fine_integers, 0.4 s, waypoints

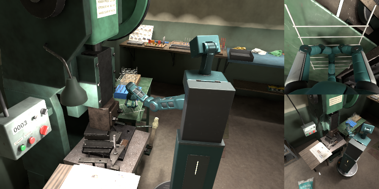R 482 444 826, -1 3 -100, -99 10 2, 1, tips 0 -8 136, 7 4 137, -9 5 137. Base. Camera -989 247 1754, 88 7 -47, 9 -100 3
48202,44444,82638,-21016,23238,489,83,0,-803,13620,687,397,13683,-882,509,13674,0,0,0

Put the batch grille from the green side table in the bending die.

48191,44440,82911,-21021,23253,486,0,0,-662,13464,225,119,13299,-317,229,13362,3,0,2
